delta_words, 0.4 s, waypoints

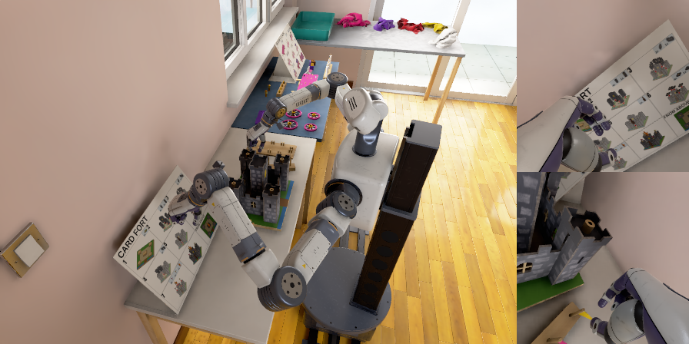R -29 953 1255, 0 100 -1, -95 0 -32, 8, tips 15 30 124, 15 63 126, 6 43 74, -10 40 66, -21 39 59. L -231 788 687, 0 100 0, 96 0 -26, 27, tips 15 -26 124, 24 -68 125, 7 -68 125, -10 -40 66, -22 -39 59. Base. Camera 1060, -1 65 76, 100 2 0

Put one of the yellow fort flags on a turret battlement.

R right 1 down 39 near 1 tipnear 2 ccw 1 close 7t500506500i501493500m500500500r500500500l500500500 L right 0 open 1t500500500i500501500m500501500r500499499l501500499 B500500500
